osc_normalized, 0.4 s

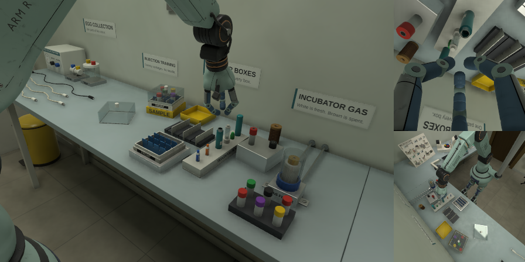R 597 10 155, 32 1 -95, -4 100 0, 16, tips 0 -16 147, 13 8 146, -14 8 147. Base. Camera -23 -397 469, 68 56 -47, 65 -76 4

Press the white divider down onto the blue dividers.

[0.000, 0.000, 0.000, 0.000, 0.000, 0.000, 0.77, 0.000, 0.000, 0.000, 0.000, 0.000, 0.000, 0.000, 0.000, 0.000, -0.059, 0.394, -0.002]
